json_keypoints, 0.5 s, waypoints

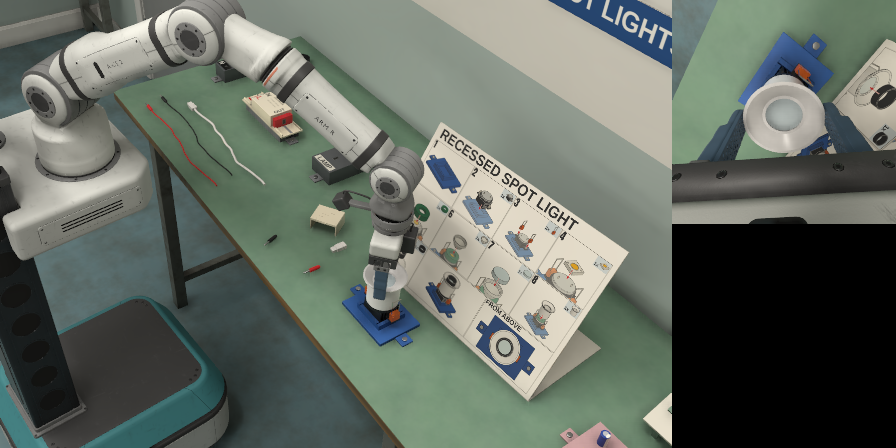R 345 -608 104, -1 0 -100, 80 60 -1, 77. Camera -342 -1278 1086, 48 56 -67, 78 -62 4
{"arm": {"points": [345.7, -608.0, 223.9, 305.9, -637.3, 104.3, 383.4, -579.1, 103.6]}}

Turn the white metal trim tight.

{"arm": {"points": [345.0, -608.4, 221.0, 304.8, -647.2, 101.0, 385.4, -569.5, 101.1]}}
